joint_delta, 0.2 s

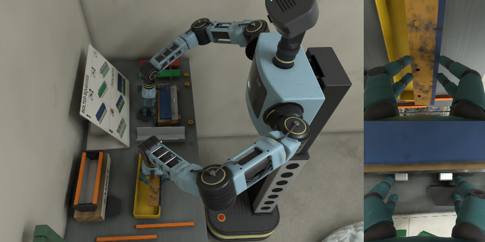R joints 62 44 -81 82 -112 73 130, 528 -241 28, 8 0 -100, 1 100 0, 103, tips 19 -60 131, 19 59 131, -19 61 131, -19 -60 131. L joints 91 39 -116 93 -89 65 -129, 487 181 71, -1 0 -100, -100 3 1, 44, tips 19 31 130, 19 -29 130, -19 -29 130, -19 31 131. Torso joints 789. Base. Camera 412 704 1125, -3 -61 -80, -100 4 1

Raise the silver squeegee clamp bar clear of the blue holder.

R500497498498497502501501t500500500i500500500m500499500r500500501 L490473512432514500456485t500485496i500524493m500524493r500475493 B500500500
